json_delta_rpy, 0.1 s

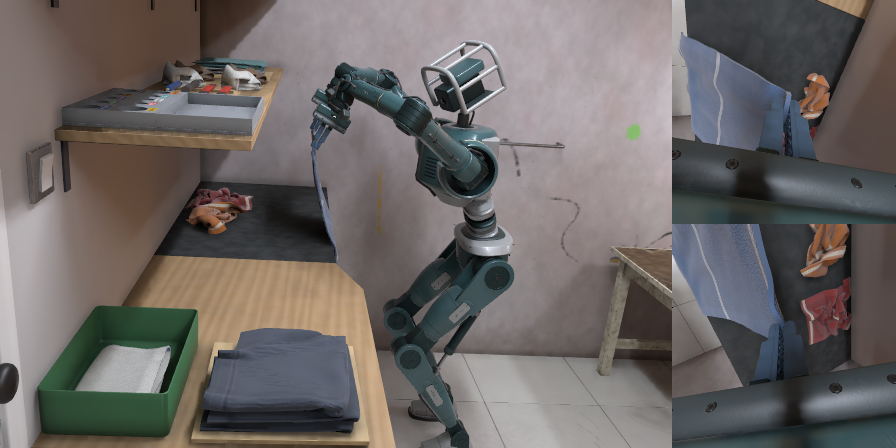R 514 -113 1150, 46 0 -89, 89 1 46, 3. L 511 123 1135, 46 0 -89, 89 1 46, 4. Base. Camera 559 2081 1516, -6 -95 -31, -100 4 6

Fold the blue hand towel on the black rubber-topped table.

{"right": {"position": {"x": 14.8, "y": -0.8, "z": -8.7}, "rotation": {"roll": -0.2, "pitch": -0.8, "yaw": 0.1}, "grip": 0.00}, "left": {"position": {"x": 14.1, "y": -0.8, "z": -8.1}, "rotation": {"roll": 0.1, "pitch": -0.3, "yaw": 0.0}, "grip": 0.06}}
